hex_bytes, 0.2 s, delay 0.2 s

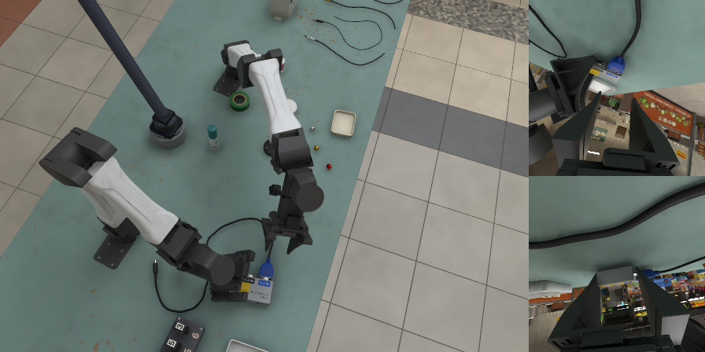R -35 1042 257, 68 73 -10, 16 -1 99, 61. L 53 972 328, -18 66 -73, 98 19 -7, 50. Camera 1060, 2 88 47, 100 -2 0

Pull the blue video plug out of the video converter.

7EB7FF82A7C67C27B951E7F57DD82880580C7FC555
